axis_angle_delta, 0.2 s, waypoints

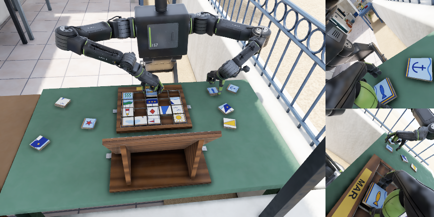R 331 -131 32, -1 0 -100, 0 100 0, 51, tips 15 14 124, 23 80 125, 6 80 125, -10 43 56, -22 41 51. L 316 219 24, -1 0 -100, 99 11 -1, 79, tips 15 1 124, 24 -94 125, 7 -94 126, -10 -40 66, -22 -39 60. Base. Camera 1236 -197 793, -71 10 -70, 11 99 3

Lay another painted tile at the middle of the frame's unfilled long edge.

right position: 0.3 -0.2 -0.7; rotation: 0.24 -0.77 0.59 0.7; gripper: 3.6; thumb: 0.1 1.7 -0.2; index: 0.0 -0.8 -0.1; middle: 0.0 -0.9 -0.2; ring: 0.0 0.0 0.0; little: 0.0 0.0 0.0
left position: -0.4 -0.8 -1.0; rotation: 0.44 0.08 -0.90 0.5; gripper: 8.0; index: 0.0 0.0 0.0; middle: -0.1 0.0 0.0; ring: 0.0 0.0 0.0; little: 0.0 0.0 0.0
base: 0.0 0.0 0.0
